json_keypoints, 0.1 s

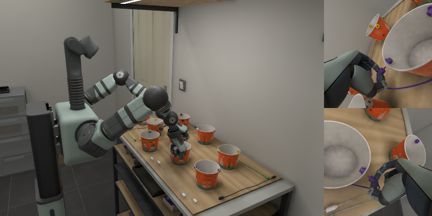R 456 -202 86, -19 32 -93, 55 -75 -37, 2, tips 16 28 91, 18 46 92, 5 37 53, -8 36 47. L 579 -77 85, 18 -2 -98, -76 64 -15, 1, tips 14 -28 90, 16 -46 91, 5 -38 53, -9 -36 47. Base. Camera -99 -1065 677, 46 83 -32, 88 -47 2
{"right": {"points": [478.5, -240.1, 197.2, 449.9, -193.7, 89.7, 461.9, -209.8, 81.8], "thumb": [16.1, 27.8, 90.8], "index": [18.1, 46.4, 92.2], "middle": [5.2, 37.5, 52.8], "ring": [-8.3, 36.4, 46.7]}, "left": {"points": [557.8, -74.5, 202.8, 570.8, -70.2, 83.1, 586.9, -83.7, 86.2], "thumb": [14.5, -28.2, 90.1], "index": [15.6, -46.4, 91.2], "middle": [5.3, -37.5, 53.2], "ring": [-8.7, -35.8, 47.3]}, "base": [0.0, 0.0, 0.000]}

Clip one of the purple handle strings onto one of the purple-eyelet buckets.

{"right": {"points": [482.0, -242.3, 195.6, 454.0, -196.2, 88.0, 464.9, -211.2, 80.5], "thumb": [17.3, 35.9, 87.4], "index": [17.5, 38.4, 87.0], "middle": [5.2, 37.5, 52.7], "ring": [-8.3, 36.5, 46.6]}, "left": {"points": [559.9, -77.6, 200.8, 573.6, -73.9, 81.3, 588.7, -86.7, 84.3], "thumb": [16.5, -42.7, 83.3], "index": [19.6, -31.4, 79.3], "middle": [5.3, -37.1, 53.9], "ring": [-8.6, -35.4, 48.0]}}
